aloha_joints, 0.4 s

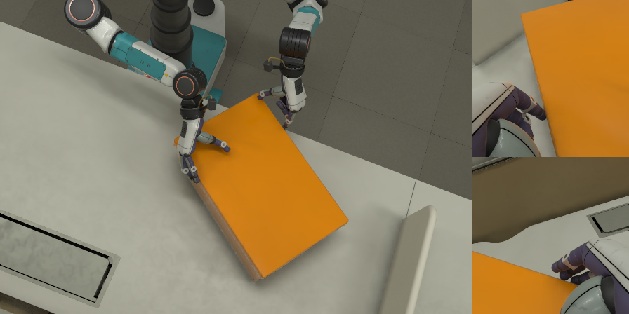R joints 76 -16 -87 66 25 -61 139, 561 353 944, 19 76 -62, 91 -37 -18, 93, tips 15 -10 122, 21 103 119, 4 105 123, -13 106 119, -27 98 100. L joints -19 40 45 133 44 -94 68, 349 460 925, 27 -36 -89, -49 -85 19, 63, tips 15 10 122, 16 -100 120, 7 -37 87, -9 -32 79, -18 -32 71. Torso joints 381. Camera 996 452 2278, -34 -3 -94, -35 93 9
[-0.324, 0.694, 0.780, 2.318, 0.769, -1.648, 1.180, 0.67, 0.015, 0.010, 0.122, 0.016, -0.100, 0.120, 0.007, -0.037, 0.087, -0.009, -0.032, 0.079, -0.018, -0.032, 0.071, 1.330, -0.280, -1.522, 1.150, 0.431, -1.067, 2.425, 1.00, 0.015, -0.010, 0.122, 0.021, 0.103, 0.119, 0.004, 0.105, 0.123, -0.013, 0.106, 0.119, -0.027, 0.098, 0.100, 0.381]

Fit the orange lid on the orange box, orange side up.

[-0.339, 0.674, 0.756, 2.318, 0.734, -1.610, 1.164, 0.51, 0.015, 0.010, 0.122, 0.019, -0.091, 0.122, 0.007, -0.037, 0.087, -0.009, -0.032, 0.079, -0.018, -0.033, 0.071, 1.317, -0.287, -1.552, 1.135, 0.415, -1.038, 2.465, 1.00, 0.015, -0.010, 0.122, 0.021, 0.104, 0.119, 0.004, 0.105, 0.123, -0.013, 0.106, 0.120, -0.027, 0.095, 0.101, 0.379]
